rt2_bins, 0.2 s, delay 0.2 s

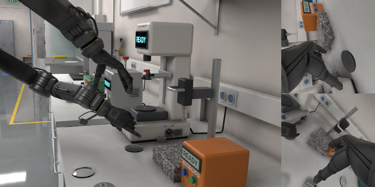R 508 -257 261, 0 0 -100, 100 0 0, 81, tips 13 -10 103, 18 89 104, 3 90 105, -11 90 102, -24 88 86. L 619 -79 67, 63 32 -71, -46 89 -1, 61, tips 13 11 103, 13 -89 104, 5 -37 63, -9 -34 56, -18 -32 50. Camera 325 -1039 408, 32 93 -19, 95 -32 3

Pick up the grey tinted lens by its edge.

0 128 128 128 128 128 128 0 128 128 128 128 128 128 128 128 128 128 128 128 128 128 128 128 128 128 128 128 128 63 128 128 128 128 128 128 128 128 128 128 128 128 128 128 128
